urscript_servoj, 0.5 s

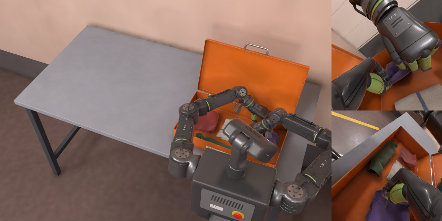R joints 92 30 -97 99 102 -59 -22, 431 -26 60, -3 -17 -98, 2 98 -18, 0, tips 11 36 124, 17 51 125, 3 52 126, -13 48 122, -28 49 110. L joints 79 17 -80 60 120 -63 -60, 546 -30 59, -7 -20 -98, 4 98 -20, 0, tips 15 -34 124, 17 -49 125, 4 -46 125, -13 -47 122, -28 -49 110. Torso joints 336. Base. Camera -776 -73 1562, 62 27 -74, 37 -93 -2
servoj([1.6120, 0.5206, -1.6962, 1.7331, 1.7872, -1.0299, -0.3924]) # right
rq_move(254) # right
set_thumb([0.011, 0.036, 0.124]) # right
set_index([0.017, 0.051, 0.125]) # right
set_middle([0.003, 0.052, 0.126]) # right
set_ring([-0.013, 0.048, 0.122]) # right
set_little([-0.028, 0.049, 0.110]) # right
servoj([1.3714, 0.2922, -1.4045, 1.0406, 2.0955, -1.1032, -1.0481]) # left
rq_move(255) # left
set_thumb([0.015, -0.034, 0.124]) # left
set_index([0.017, -0.049, 0.125]) # left
set_middle([0.004, -0.046, 0.125]) # left
set_ring([-0.013, -0.047, 0.122]) # left
set_little([-0.028, -0.049, 0.110]) # left
set_torso([0.336])
set_base([0.000, 0.000, 0.0000])

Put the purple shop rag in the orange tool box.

servoj([1.5530, 0.4620, -1.7012, 1.6973, 1.7386, -0.9586, -0.3686]) # right
rq_move(255) # right
set_thumb([0.018, 0.062, 0.114]) # right
set_index([0.019, 0.036, 0.120]) # right
set_middle([0.004, 0.044, 0.122]) # right
set_ring([-0.012, 0.047, 0.122]) # right
servoj([1.3456, 0.3297, -1.4134, 1.0421, 2.0670, -1.1211, -1.0783]) # left
set_thumb([0.017, -0.055, 0.116]) # left
set_index([0.020, -0.035, 0.119]) # left
set_middle([0.005, -0.041, 0.121]) # left
set_little([-0.028, -0.050, 0.110]) # left
set_base([0.000, 0.000, 0.0001])
